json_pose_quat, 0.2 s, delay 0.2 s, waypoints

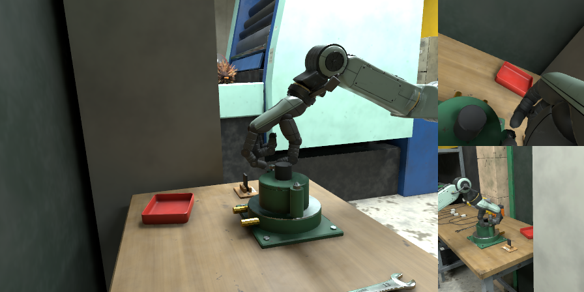R 695 33 915, 2 11 -99, 97 -25 0, 8, tips 22 36 128, 24 75 131, 8 52 81, -13 50 71. Camera 896 643 1110, -14 -97 -21, -99 15 -5
{"arm": {"position": [0.695, 0.033, 0.915], "rotation": [0.036, -0.791, -0.610, -0.043], "gripper": 0.008, "thumb": [0.022, 0.036, 0.128], "index": [0.024, 0.075, 0.131], "middle": [0.008, 0.052, 0.081], "ring": [-0.013, 0.050, 0.071]}}

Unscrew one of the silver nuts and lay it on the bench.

{"arm": {"position": [0.694, 0.033, 0.916], "rotation": [0.018, -0.931, -0.362, -0.050], "gripper": 0.006, "thumb": [0.022, 0.039, 0.128], "index": [0.024, 0.072, 0.131], "middle": [0.008, 0.053, 0.089], "ring": [-0.013, 0.049, 0.079]}}
